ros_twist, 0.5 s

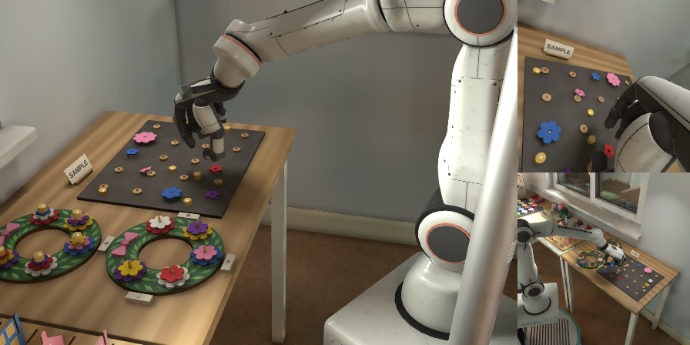R 588 129 85, 0 0 -100, 100 -8 0, 25, tips 23 33 155, 24 98 156, 9 61 105, -14 57 93, -31 56 84. Base. Camera -297 754 683, 64 -57 -52, -67 -74 -2

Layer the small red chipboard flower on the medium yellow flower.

twist: {linear: {x: 0.041, y: -0.095, z: -0.067}, angular: {x: 0.00, y: 0.01, z: -0.10}}
gripper: {position: 0.024}
thumb: {thumb_x: 0.000, thumb_y: 0.005, thumb_z: -0.003}
index: {index_x: 0.000, index_y: -0.002, index_z: 0.000}
middle: {middle_x: 0.000, middle_y: 0.001, middle_z: -0.001}
ring: {ring_x: 0.000, ring_y: 0.000, ring_z: 0.001}
little: {little_x: 0.001, little_y: 0.000, little_z: -0.002}
cmd_vel: {linear: {x: 0.000, y: 0.000}, angular: {z: 0.000}}
